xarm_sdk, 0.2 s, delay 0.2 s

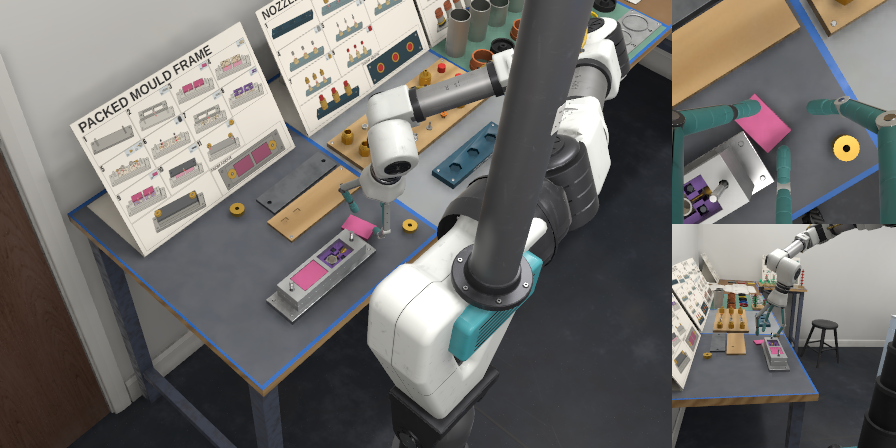R 431 -351 837, 26 -16 -95, -86 -49 -16, 54, tips 0 -34 199, 29 17 199, -29 16 199. Base. Camera -283 517 2182, 43 -46 -78, -72 -69 1
arm.set_servo_cartesian([431.1, -351.4, 837.4, -170.7, -15.5, -62.7])
arm.set_gripper_position(264)
arm.move_thumb(0.0, -33.9, 199.2)
arm.move_index(28.7, 16.6, 199.3)
arm.move_middle(-29.4, 16.5, 199.2)
base.move(0.0, 0.0, 0.0)

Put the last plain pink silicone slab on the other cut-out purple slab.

arm.set_servo_cartesian([431.6, -351.8, 822.6, -170.7, -15.5, -62.8])
arm.set_gripper_position(266)
arm.move_thumb(0.0, -34.2, 199.2)
arm.move_index(28.2, 16.7, 199.2)
arm.move_middle(-29.4, 16.8, 199.1)
base.move(-0.1, 0.0, 0.0)
